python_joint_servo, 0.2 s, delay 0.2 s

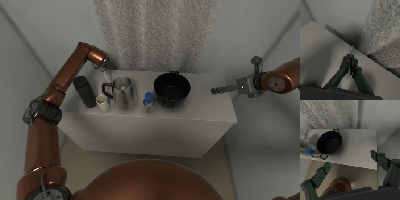R joints 45 83 -19 110 -93 77 16, 563 -318 293, 54 21 -82, 36 -93 0, 138. L joints 63 47 -37 64 -140 74 43, 824 353 141, 58 22 -78, 36 -93 0, 2. Torso joints 473. Camera 76 5 848, 58 4 -81, 6 -100 0
right.servo_j([0.783, 1.448, -0.325, 1.914, -1.621, 1.348, 0.272])
right.gripper.move(0.138)
left.servo_j([1.097, 0.819, -0.642, 1.126, -2.435, 1.298, 0.747])
left.gripper.move(0.002)
torso.move(0.473)

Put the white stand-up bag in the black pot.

right.servo_j([0.784, 1.448, -0.325, 1.914, -1.620, 1.349, 0.272])
left.servo_j([1.197, 0.840, -0.605, 1.206, -2.359, 1.436, 0.660])
left.gripper.move(0.000)
